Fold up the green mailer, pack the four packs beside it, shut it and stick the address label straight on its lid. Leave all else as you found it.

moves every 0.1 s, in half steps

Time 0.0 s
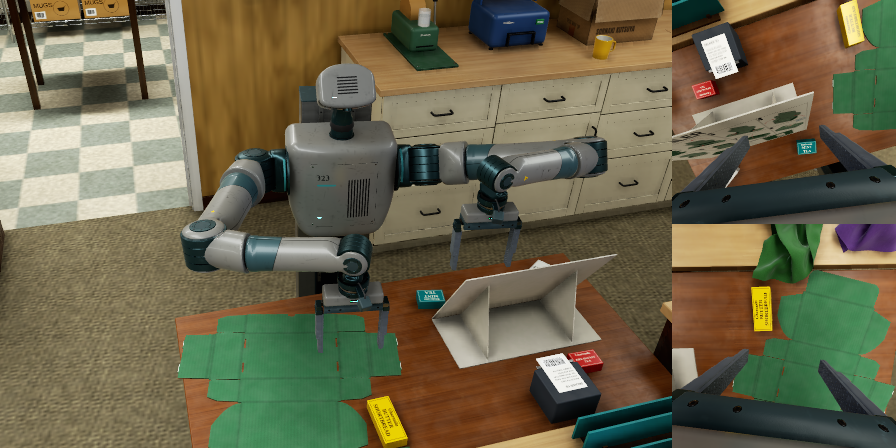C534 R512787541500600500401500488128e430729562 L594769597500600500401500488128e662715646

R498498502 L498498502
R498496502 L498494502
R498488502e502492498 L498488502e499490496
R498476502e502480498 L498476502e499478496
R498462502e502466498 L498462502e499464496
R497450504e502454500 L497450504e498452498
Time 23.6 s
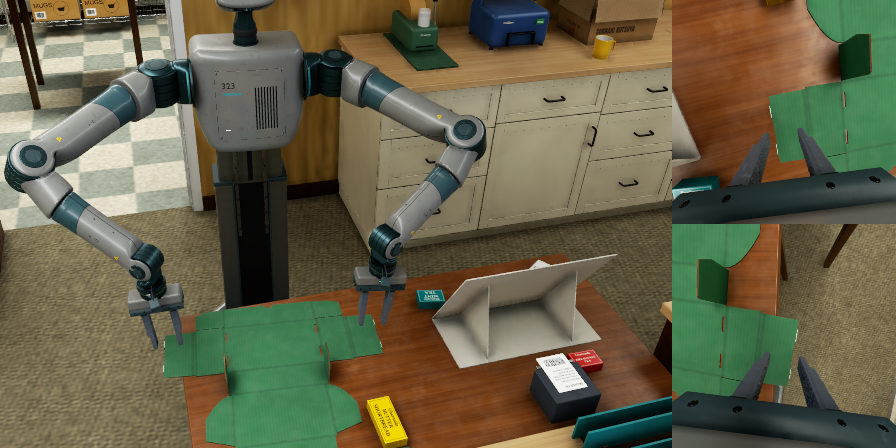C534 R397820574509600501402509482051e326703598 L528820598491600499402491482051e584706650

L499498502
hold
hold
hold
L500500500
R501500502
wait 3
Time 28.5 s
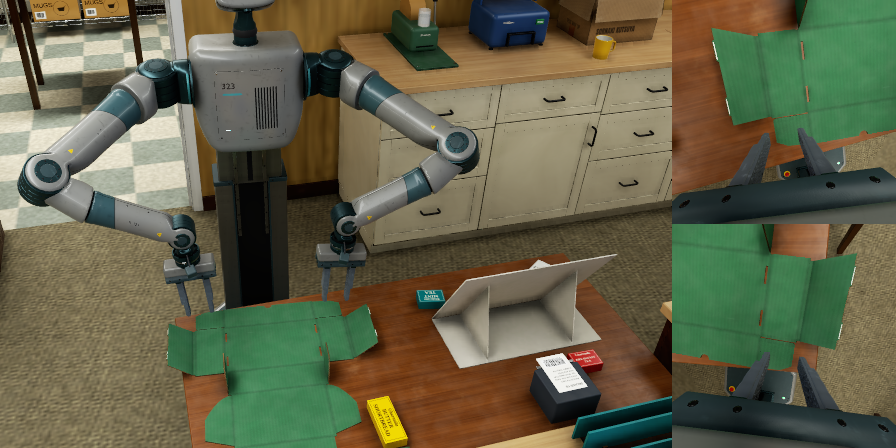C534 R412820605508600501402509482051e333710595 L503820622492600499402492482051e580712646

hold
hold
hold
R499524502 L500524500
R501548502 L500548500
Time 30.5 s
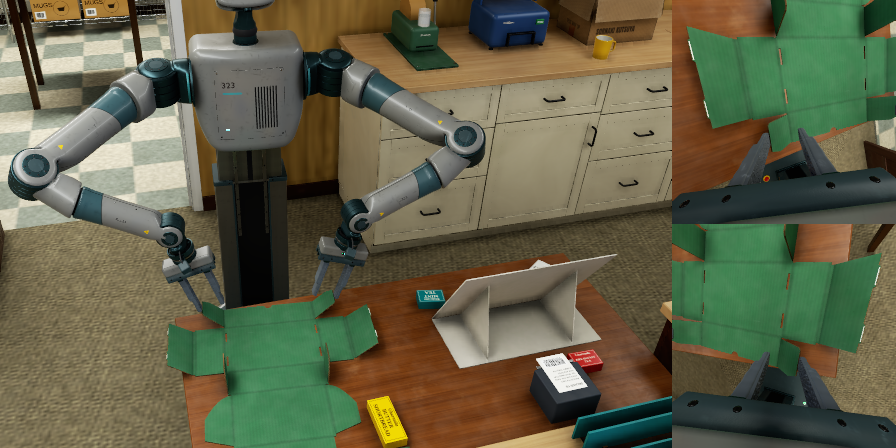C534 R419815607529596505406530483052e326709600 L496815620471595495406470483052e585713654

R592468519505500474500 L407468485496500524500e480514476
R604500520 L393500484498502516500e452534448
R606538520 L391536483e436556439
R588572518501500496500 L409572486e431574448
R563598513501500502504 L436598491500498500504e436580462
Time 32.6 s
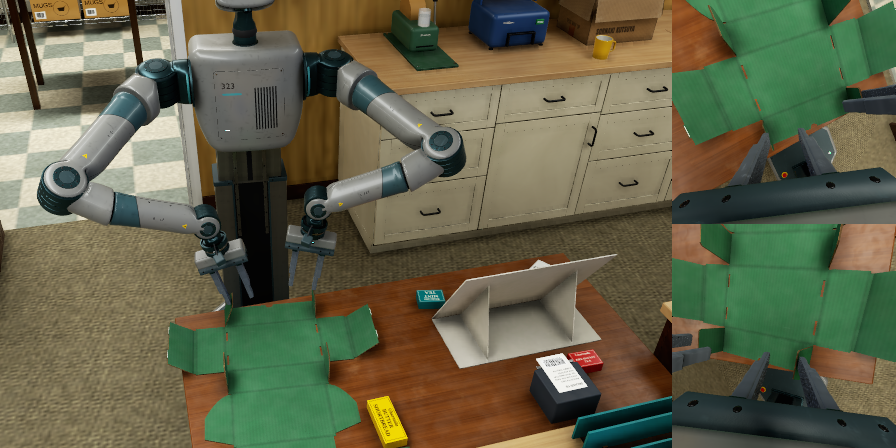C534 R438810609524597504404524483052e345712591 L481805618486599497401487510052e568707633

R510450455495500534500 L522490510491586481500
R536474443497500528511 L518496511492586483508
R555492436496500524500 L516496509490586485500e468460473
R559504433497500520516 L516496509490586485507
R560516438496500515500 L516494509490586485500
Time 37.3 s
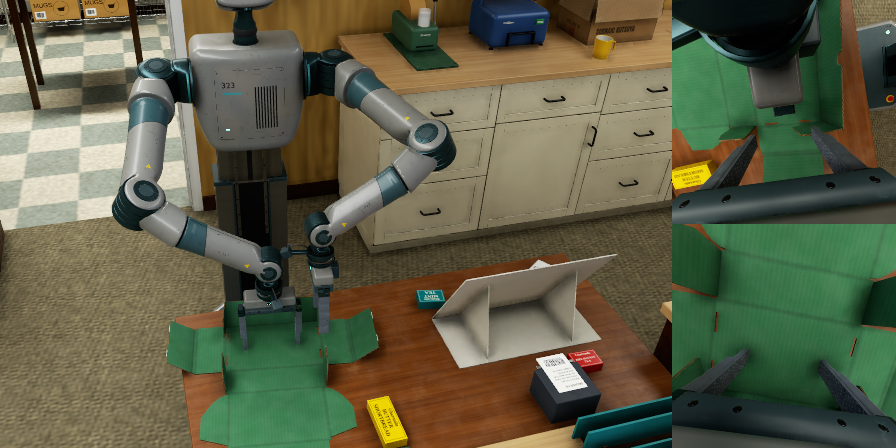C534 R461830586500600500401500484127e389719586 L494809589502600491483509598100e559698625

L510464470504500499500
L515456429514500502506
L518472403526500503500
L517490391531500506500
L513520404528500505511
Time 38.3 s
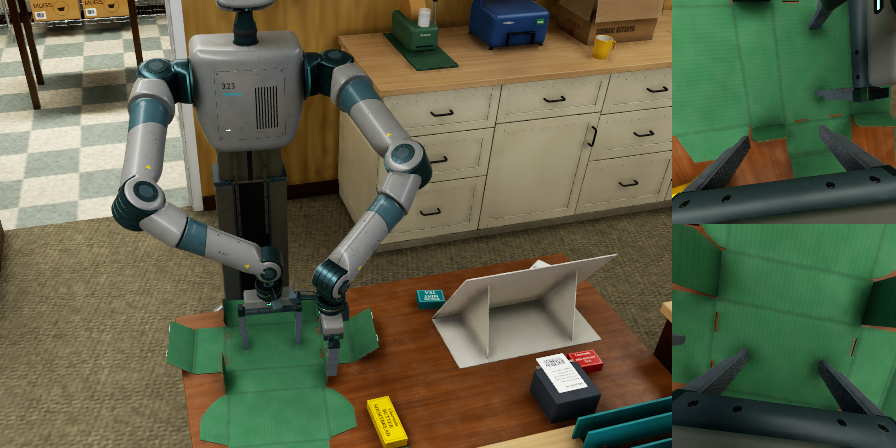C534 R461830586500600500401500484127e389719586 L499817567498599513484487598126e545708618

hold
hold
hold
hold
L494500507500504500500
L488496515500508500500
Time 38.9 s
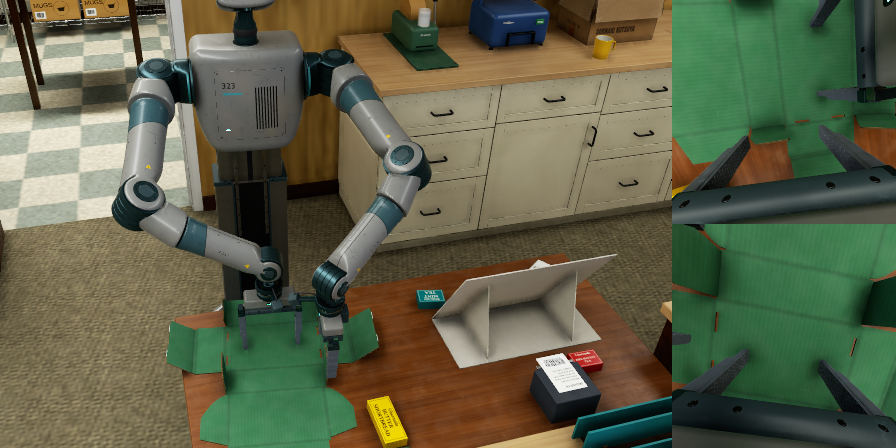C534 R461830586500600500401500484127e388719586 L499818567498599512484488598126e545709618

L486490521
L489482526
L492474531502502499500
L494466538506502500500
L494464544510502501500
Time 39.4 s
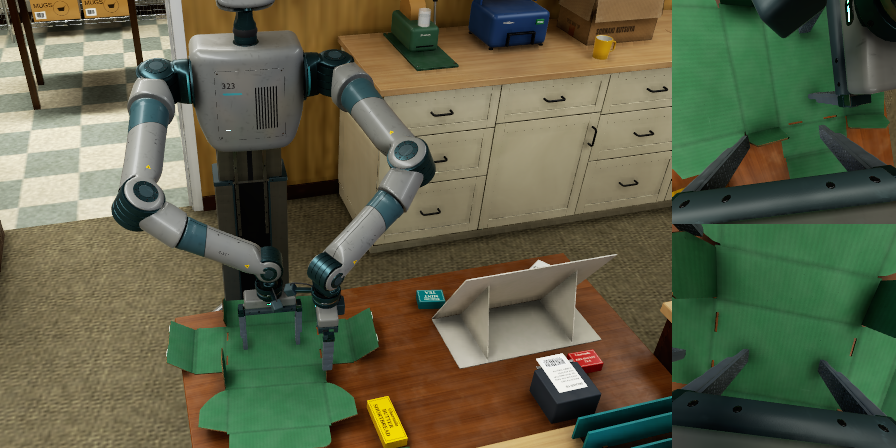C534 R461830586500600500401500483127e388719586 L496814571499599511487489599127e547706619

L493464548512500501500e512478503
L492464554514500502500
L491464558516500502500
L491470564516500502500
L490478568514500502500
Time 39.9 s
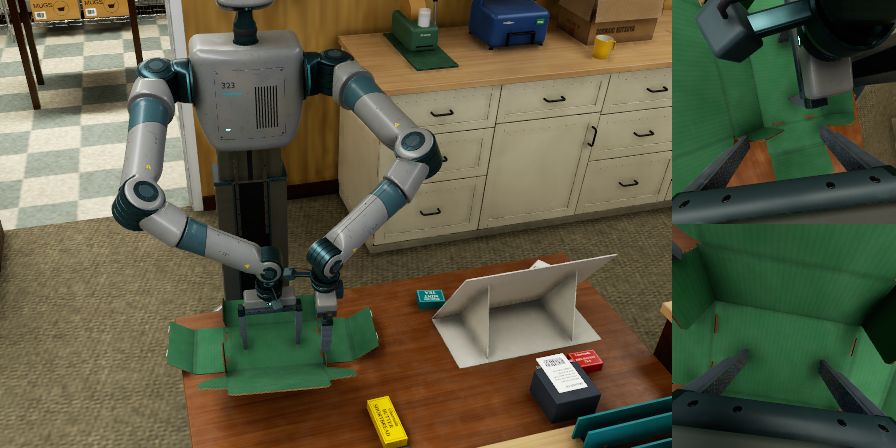C534 R461830587500600500401500483127e389719586 L495807580498598519487481597127e551701620

L490490568510500501500
L491500566e514500508
L492512562e512502508
L493520558500500500500
L493526550498500499500
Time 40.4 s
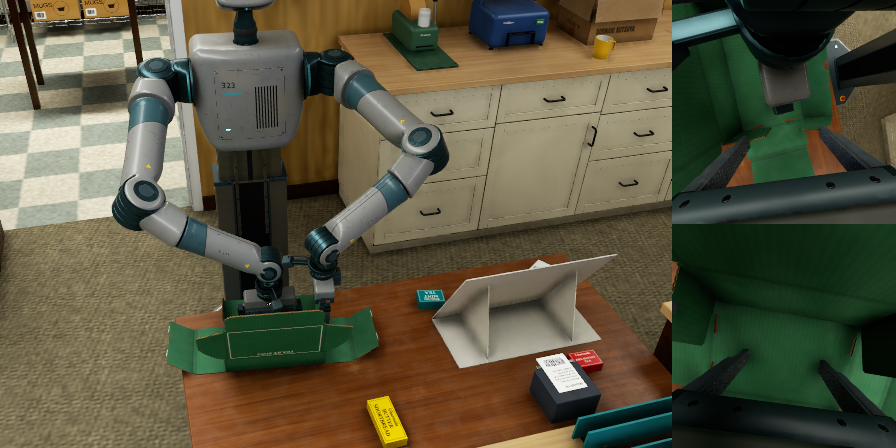C534 R461830587500600500401500483127e389719586 L493807593497598521487479597126e555700622

L495528542496500499500
L497522528
hold
L500510508
hold
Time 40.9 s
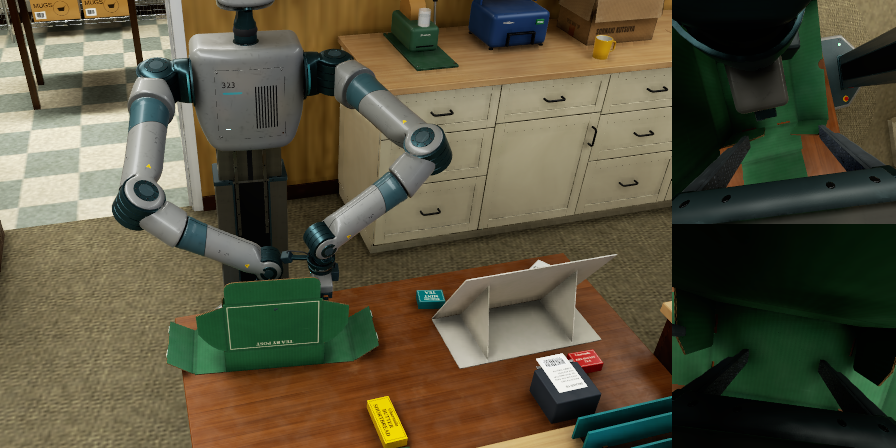C534 R461830587500600500401500483127e389719586 L493810597498598517487482598126e557700624

hold
hold
L500512500
L501518496504498501500
L502522486504498501503
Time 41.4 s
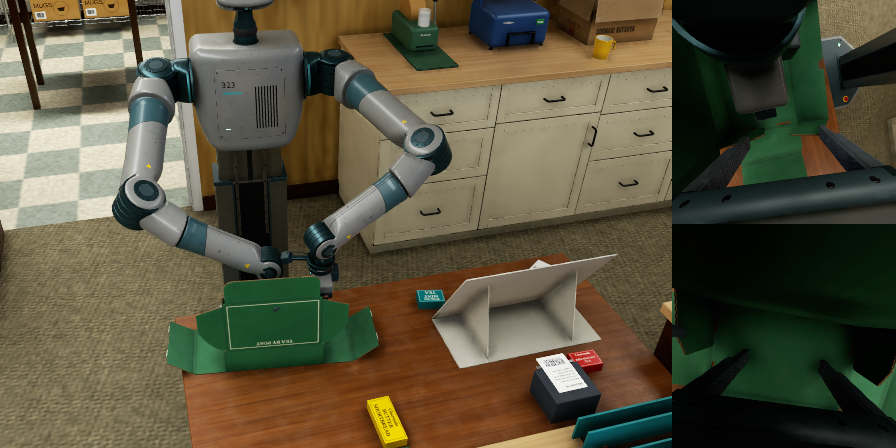C534 R461830587500600499401500483127e389719586 L492810597498598518487482598125e557701624

L504524476504498501486
L506528471500500500500
L505534472496500499473
L507536475488500497500
L503536488485500496483
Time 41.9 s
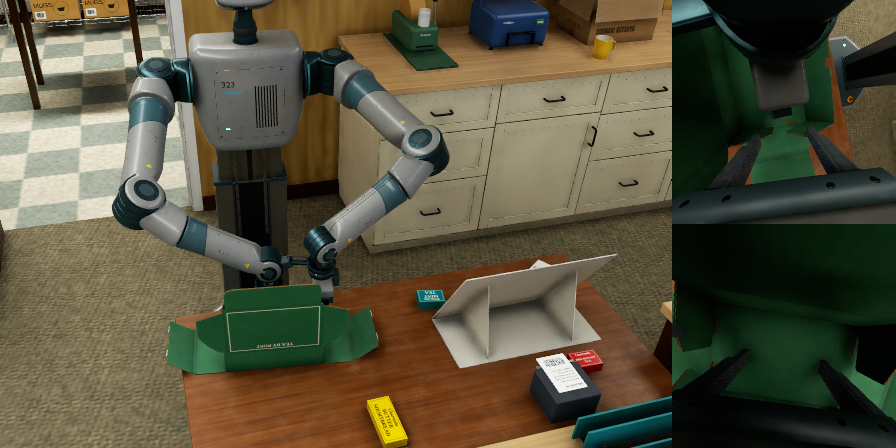C534 R461830587500600500401500483127e389719586 L493811592498599514486485598071e555701623

L505536491484500498500e498508499
L502530501484500498495
L501530502486500498500
L501528504488500499497
L502528507488500499500
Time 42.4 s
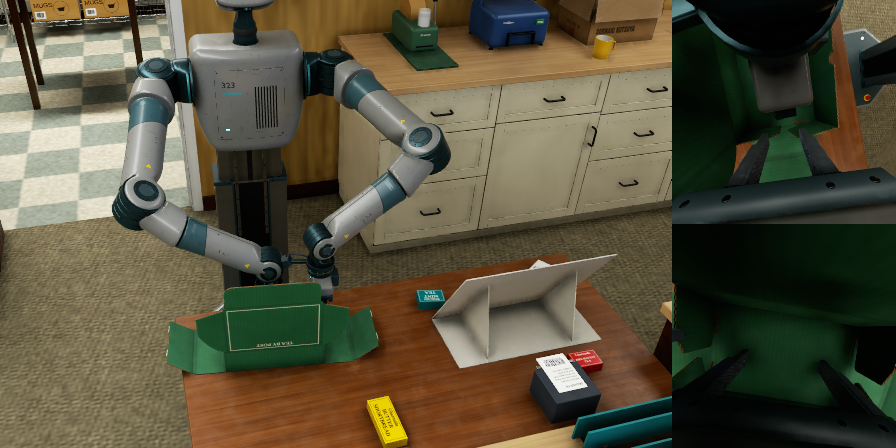C534 R461830587500600500401500483127e389719586 L493812590500600504486496599055e556700623

L502526507488500499500
L502526507488500499500
L502526509490500499496
L502528509490500499500
L502524509490500499500
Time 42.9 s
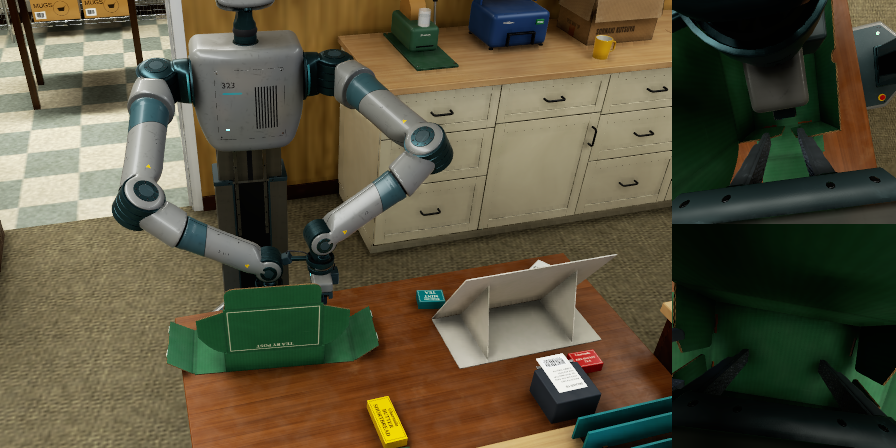C534 R461830587500600500401500483127e389719586 L493812589501600496486504599049e557700624

L502524509490500499500
L502524509490500497497
L501524511490500497500
L502522509490502497500
L501522511490502499500
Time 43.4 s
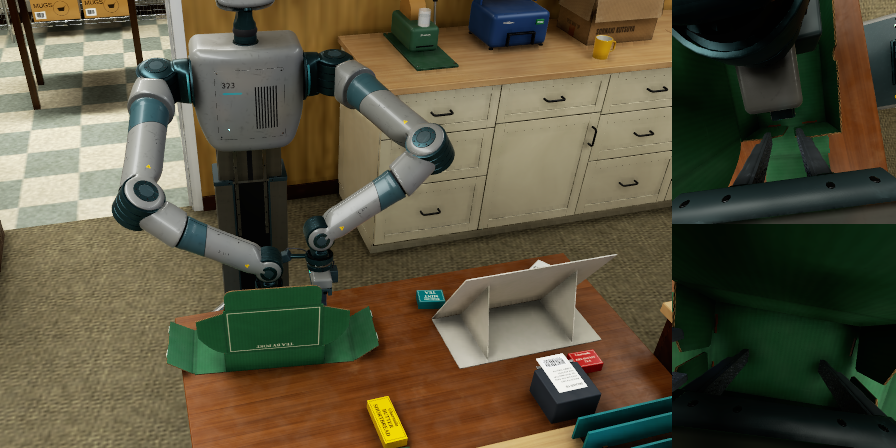C534 R461830587500600500401500483127e389719586 L494813588502599487486513598044e558700624

L501522511490500499497
L501524511492500500500
L502520509492500498500
L499520510492500498500
L501520511492500498496
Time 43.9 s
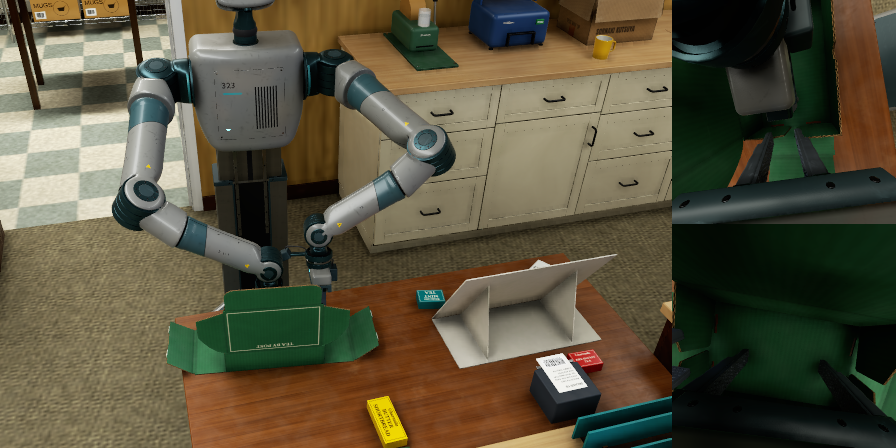C534 R461830587500600500401500483127e389719586 L494813587503598479486521597039e559702625

L499520510
hold
hold
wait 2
R496492501
R496464501500502500500
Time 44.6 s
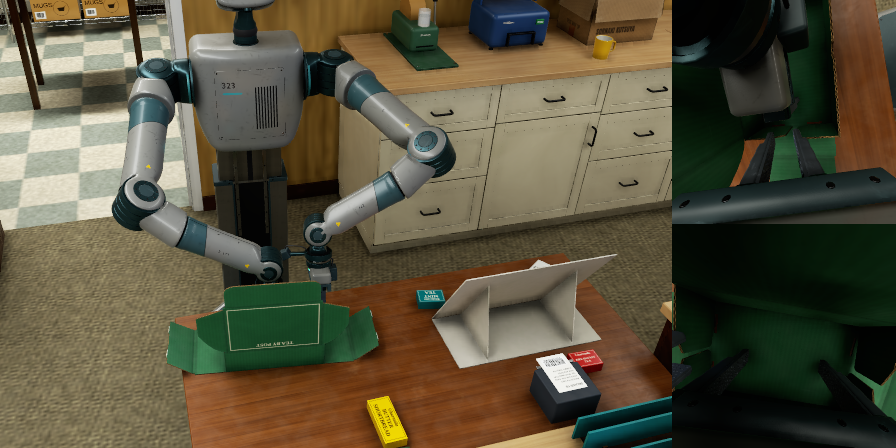C534 R461830587500600500401500483128e389719586 L494814587504597476486525596034e559703626

R492422500500504500500
R486384498500504500491e472422482
R458378503e445412483
R425390509500500500480e418416488
R392414510500486500500e389430497
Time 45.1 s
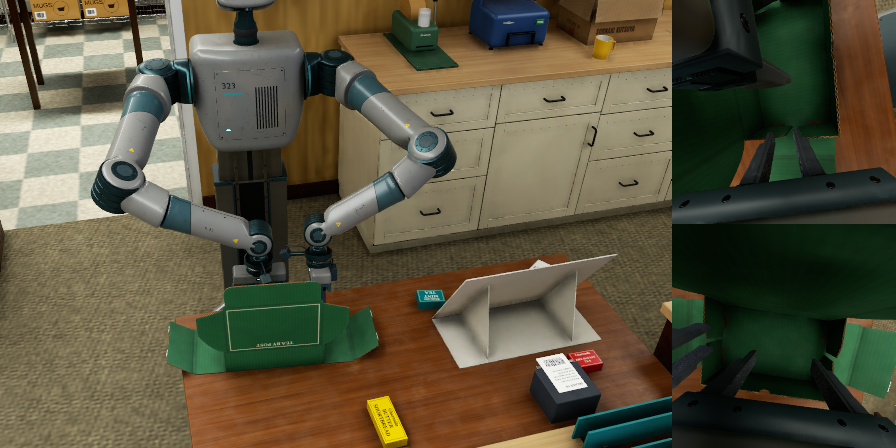C534 R454809587500600499401500485099e380705583 L494814587504597476486525596034e559703626

R376432508502468501470e381438505
R377456502502444501500
R385474496501426502475
R392486494501416502500
R392490492499414502492e411470524 L501516511
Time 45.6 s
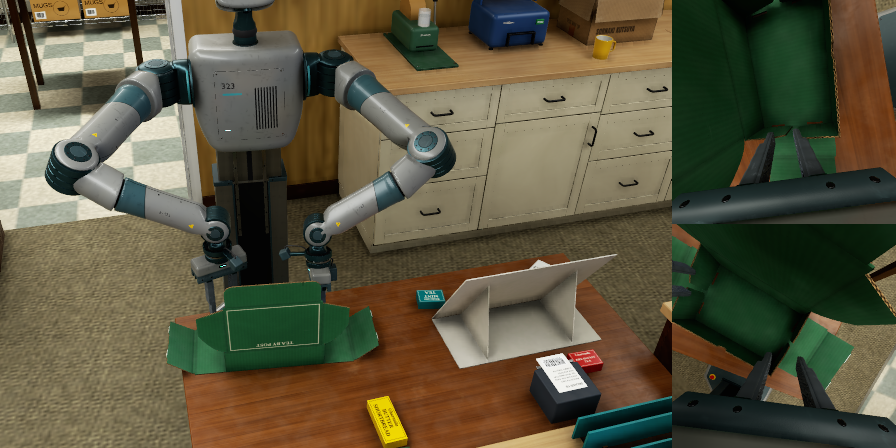C534 R432801586500600499414500449045e356695585 L494814587504597476487525596034e560703626

R393494488500412500500e408468527
R392498485499412498491
R390506477498412493500
R387512472497414489492
R387518465496416484500
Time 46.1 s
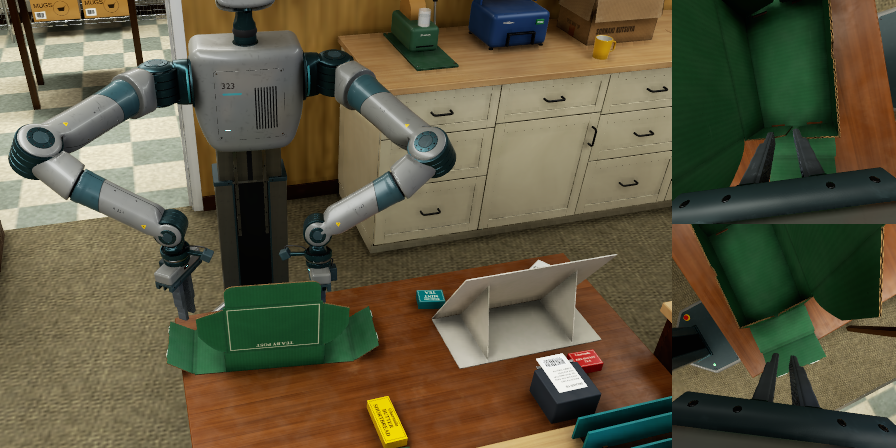C534 R407802581506600500466501406020e334690593 L494814587504597476487525596034e560703626

R389524466495418482480e381518572
R401540469494424478500e391544574
R414562473495434474500e411562569 Le495506497
R447586482498454470500e448572546
R478600490500476471500
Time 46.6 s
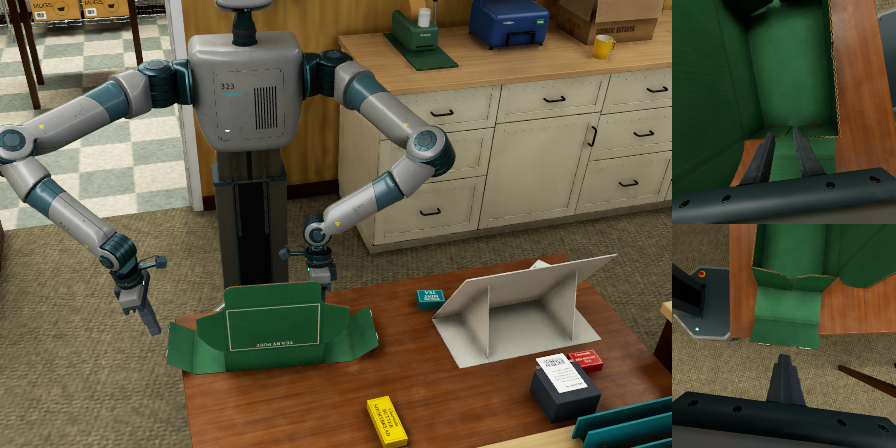C534 R389813575523597504512501401000e313698607 L494814588504597476487525596034e560703626

R501596498500490475500
R508578500499498481500
R508548502
hold
R504506501499500498500
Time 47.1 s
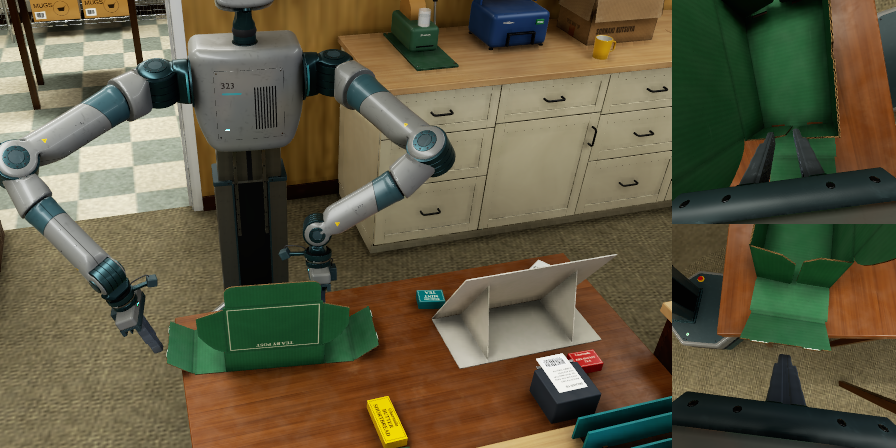C534 R389826575533594505514500401000e313709609 L494814588504597476487525596034e559702625

hold
hold
hold
R524506504502500494500
R548514507501500490500
R574514512502500494500e543522470
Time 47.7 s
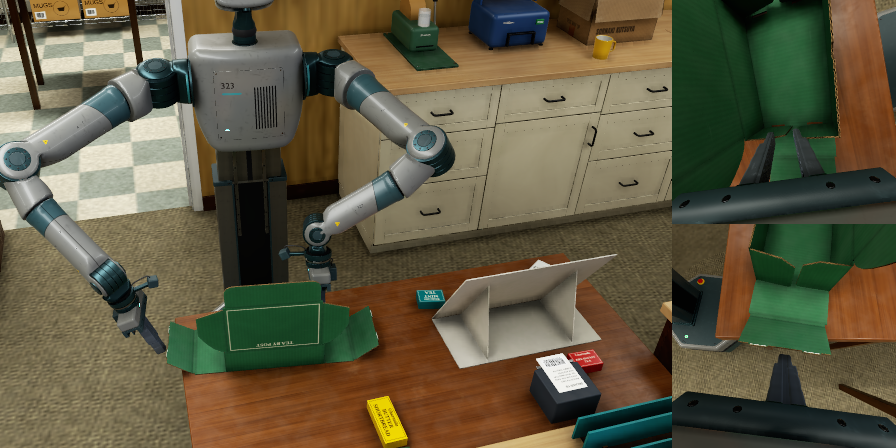C534 R392827575536593505515500401000e314710609 L494814588504597476487525596034e559702625

R586508513499500502500e562506453
R585504515498500516500e581492439
R575502512496500524500
R561500512
R547498509499500510500
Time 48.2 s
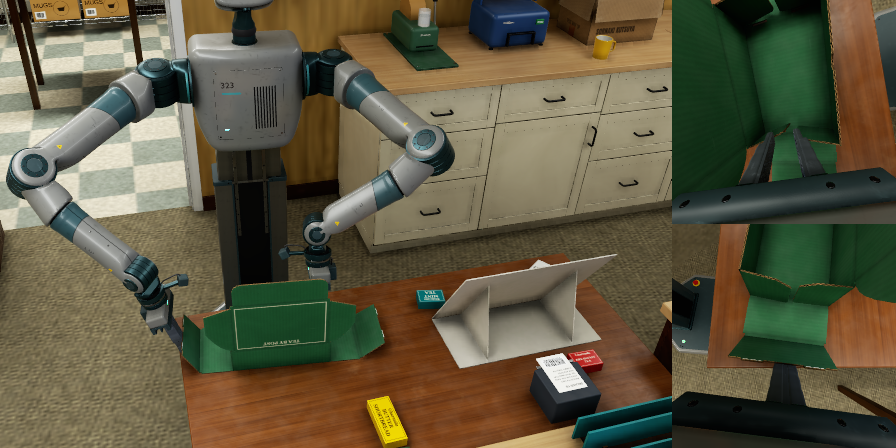C534 R406827577530595504514499401000e327710599 L494814589504597476487524596035e559702625

R530480504502500494500
R522460502503500482500
R526452505503500472500
R538450506503500466500 L502514501498500501497
R552452508503500466500
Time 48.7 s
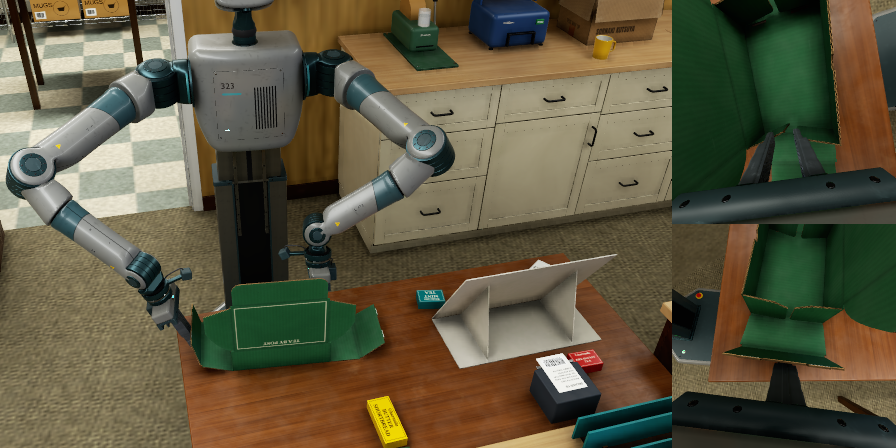C534 R413822578539592506514500401000e324709601 L493814589504597478487523596032e559702625

R562460508504500468500
R566470509503500472500e501520504 L504514501
R561480510504500476500
R549494509
R531508508
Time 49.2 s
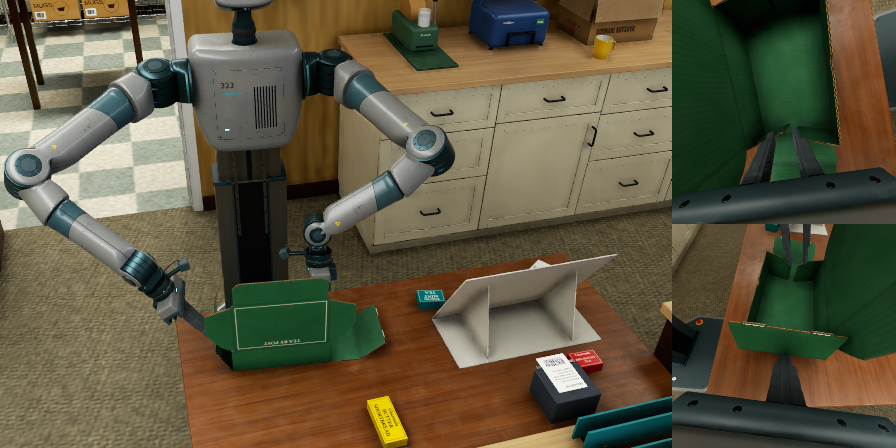C534 R424814580556582508514499401000e321712603 L493814589504597477487524596032e559703626

R497520503507508504500
R463530498514522510500
R435538497530550518500
R421536500545576525500e486478505
R421514501555596527500
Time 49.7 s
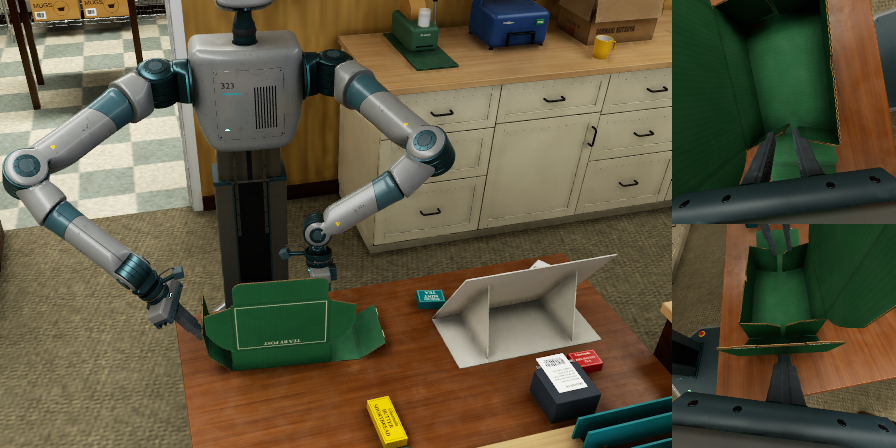C534 R417818579553585508492514401000e319712604 L493814589503597477487523596032e559703626

R424488504557604526500
R432468506556610521500
R438458508558612516514e463456523
R456460509563612505500e464470526
R481466509564608492524e468490527
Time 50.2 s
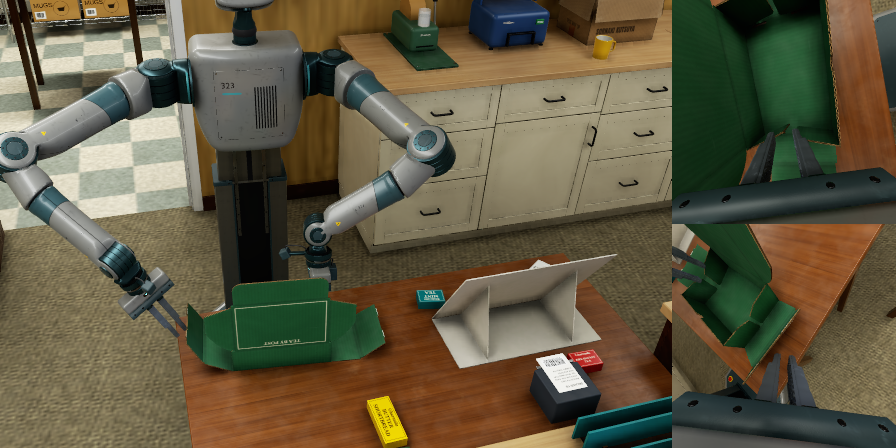C534 R403813580546589506426542448014e312702608 L493814589503597477487523596032e560703626

R524482513555578471500
R565492513537542454516
R588506513518516455500e504584516
R594512513507504467512e527566493
R592506512
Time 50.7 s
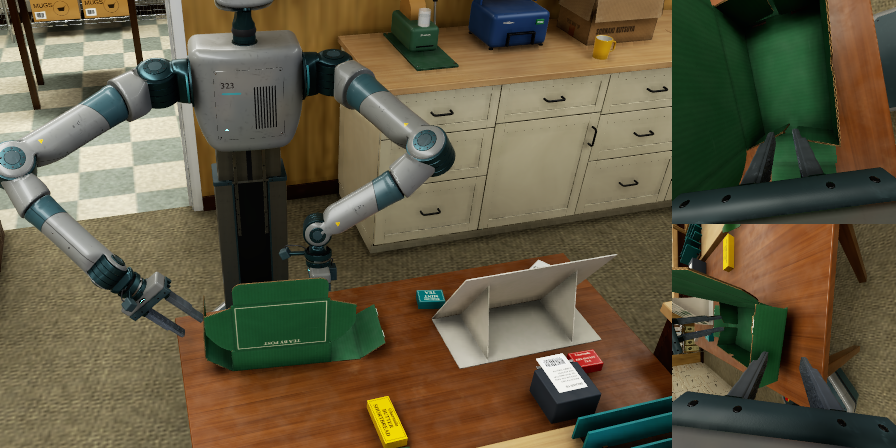C534 R412812582566574510426567489058e310713613 L493814589504597477487523596032e560702626

R588500513500500494505
R581492514
R575492512499500504500
R565496511497500510500
R555504511497498518488
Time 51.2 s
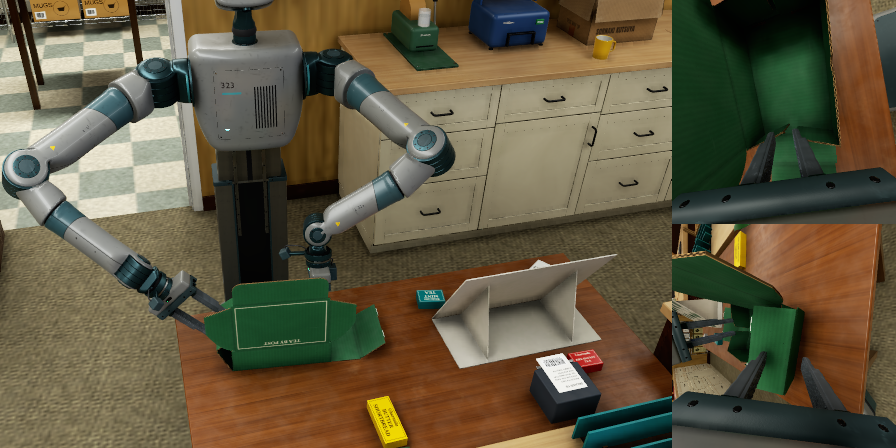C534 R428812585569571510429570490063e320712604 L493814589503597477487523596032e559702626

R540512507497498528500e609412418
R529516506496498536492e637396413
R517516505495500542500e647394422
R510514503494500546500e625428445
R505516503493500548504e597466464
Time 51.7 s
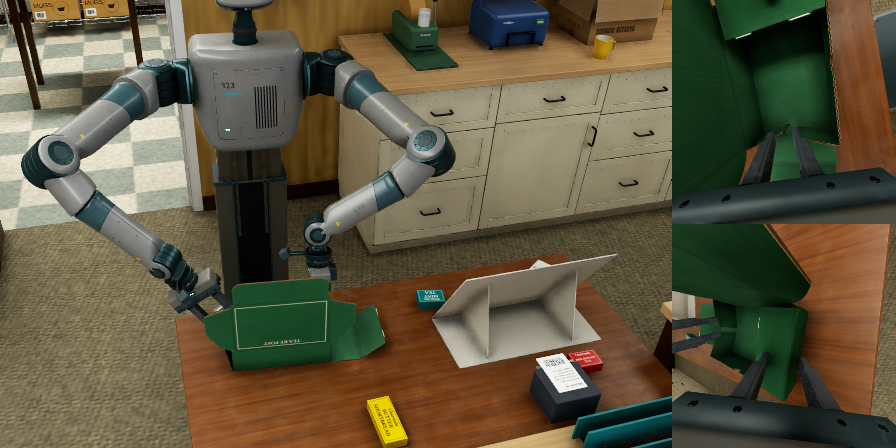C534 R436814586550586508415551487054e345693589 L493814589503597477487523596032e559702626

R502520501493500550500e577498475 L504514501500500500500
R500524500491500549500e576518479
R496528499491500549500e573532482
R494536498493500548496e572550486
R492540500495500542500e560558491 L502514501
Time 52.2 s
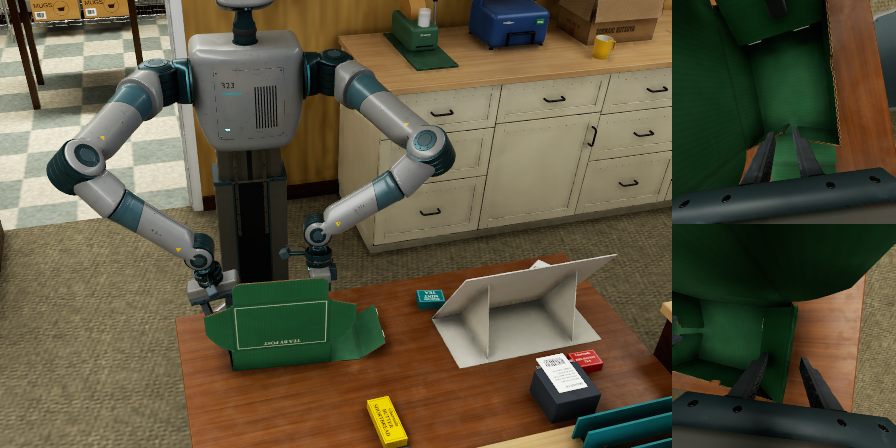C534 R436818586520598502403520485056e360696585 L494814589503597477487523596032e559702625

R480540499497502534490e542558497
R467536499497502528500e523546500
R469516498497500520492e506528502
R476500498498500514500e495518503
R479496501499500510468e489512503
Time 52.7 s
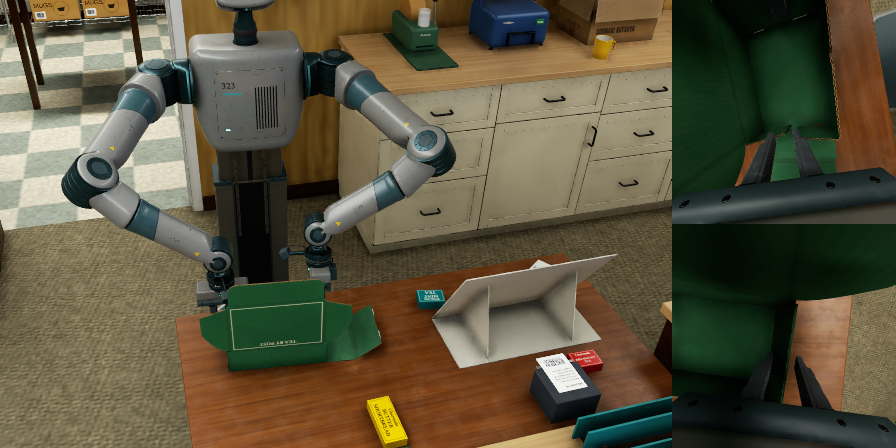C534 R433823585502600499401502485039e364703584 L493814589503597477487524596031e559702626

R485496500
hold
hold
R498502501502500501493
R499506502500500500493
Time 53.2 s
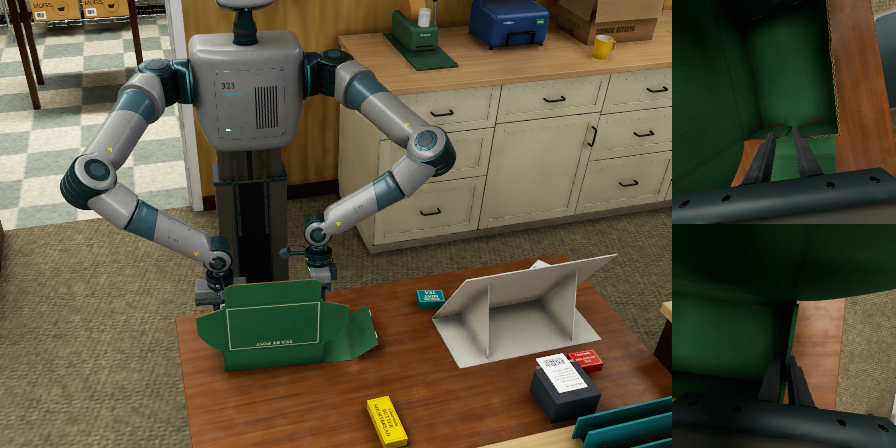C534 R431822585500600499401500485012e363704585 L493814588503597476487524596031e559702626

R499508502500500500494
hold
hold
hold
hold
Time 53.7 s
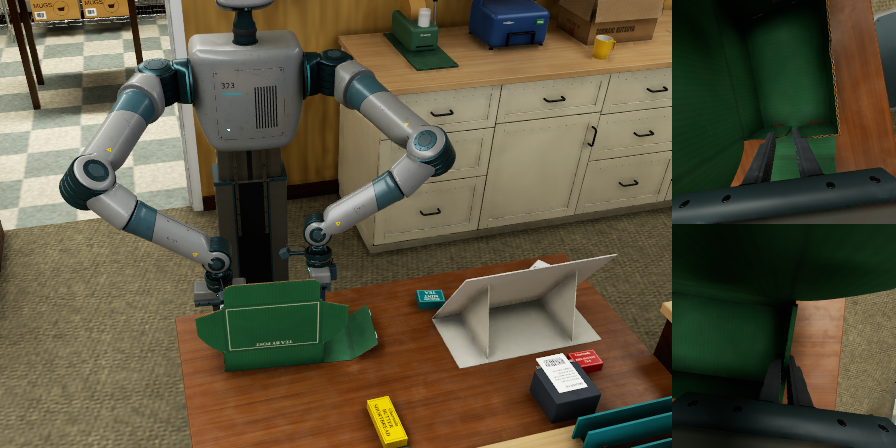C534 R431823585500600499401500485009e363705585 L493814588503597476487524596031e559702626

hold
hold
R503504503500502500495
hold
R503504503
